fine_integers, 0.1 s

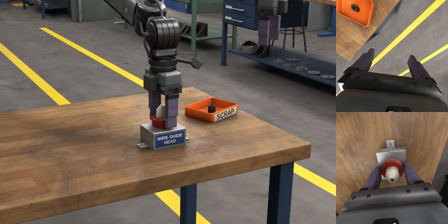R 329 -336 64, 0 0 -100, 86 -51 0, 63. L 453 98 203, 0 0 -100, 0 100 0, 94. Base. Camera 922 -1458 491, -44 85 -31, 89 46 0
32918,-33640,6442,27292,15542,17,6271,45301,9785,20309,8,31415,-3,9400,0,0,0

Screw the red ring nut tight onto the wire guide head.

33000,-33727,6492,24378,19808,-11,6271,45285,9780,20294,7,31416,-2,9400,-13,9,1
